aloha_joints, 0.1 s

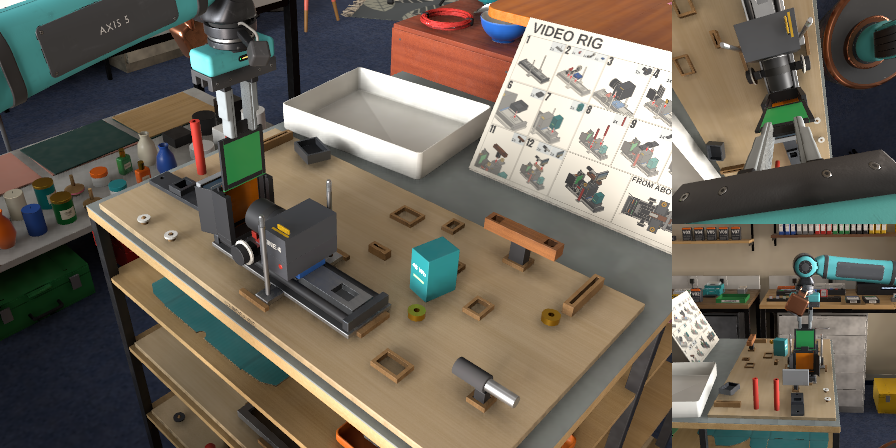R joints 11 -7 91 0 96 -84, 562 -98 233, 0 0 -100, -95 30 0, 27. Base. Camera -151 -637 665, 73 39 -57, 47 -88 -1
[0.194, -0.128, 1.592, 0.002, 1.678, -1.460, 0.24, 0.000, 0.000, 0.000]

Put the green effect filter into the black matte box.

[0.197, -0.133, 1.607, 0.006, 1.660, -1.463, 0.15, 0.000, 0.000, 0.000]
